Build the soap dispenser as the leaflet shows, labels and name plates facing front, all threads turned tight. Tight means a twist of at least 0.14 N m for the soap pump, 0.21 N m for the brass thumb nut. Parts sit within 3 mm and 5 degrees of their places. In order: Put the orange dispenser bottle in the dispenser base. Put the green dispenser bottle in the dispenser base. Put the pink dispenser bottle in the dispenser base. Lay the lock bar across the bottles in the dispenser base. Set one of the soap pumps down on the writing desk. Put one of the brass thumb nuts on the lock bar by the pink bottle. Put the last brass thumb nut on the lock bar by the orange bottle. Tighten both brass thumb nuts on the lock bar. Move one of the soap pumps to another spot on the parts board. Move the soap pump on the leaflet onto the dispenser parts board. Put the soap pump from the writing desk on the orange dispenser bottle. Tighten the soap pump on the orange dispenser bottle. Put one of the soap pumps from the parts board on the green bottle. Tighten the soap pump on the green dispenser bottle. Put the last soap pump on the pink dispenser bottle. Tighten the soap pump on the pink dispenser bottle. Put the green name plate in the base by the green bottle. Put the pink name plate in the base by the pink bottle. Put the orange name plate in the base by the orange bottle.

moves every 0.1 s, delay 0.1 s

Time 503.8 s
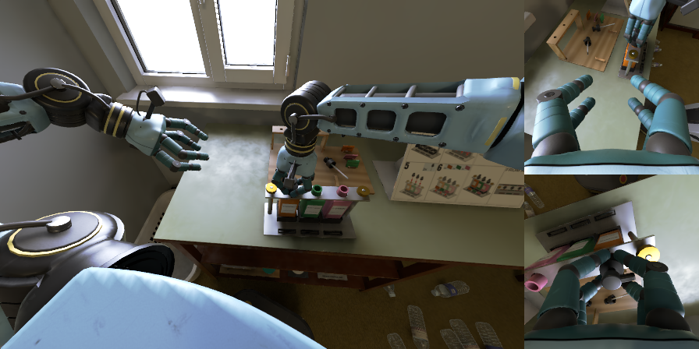C551 R517593319501600500405501530003t519491630i519511630m481511630r481489630e572519269 L461569326574564518523500403050t519533631i519467631m481467631r481533631e386524248

R501488499500477500500t499488501i500510501m500510501r500490501
R501472499501479500500t499489501i500511501m500511501r500490501
R500461498500484500500t500493501i500508501
R500467498500474500500t500498500i500503500m500503500r500497500
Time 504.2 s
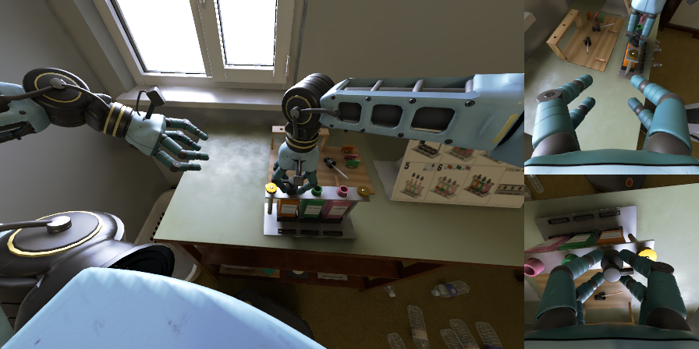C551 R517589319501600500401501510023t518480631i519519631m481519631r481481631e573519268 L461569326574564518523500403050t519533631i519467631m481467631r481533631e386524248

R500482498500457500500
R500495499500444500500t500501500i500499500
R501499499500439500500
R500500499500437500500
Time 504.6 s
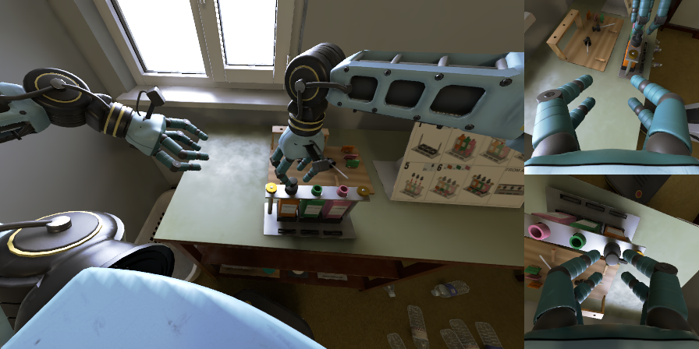C551 R517580319501600501406501466028t518478631i519522631m481522631r481478631e574519268 L461569326574564518523500403050t519533631i519467631m481467631r481533631e386524248

R500500498500437500500e504509503
R500500498500437500500
R501499498500437500500
R501499499500437500500
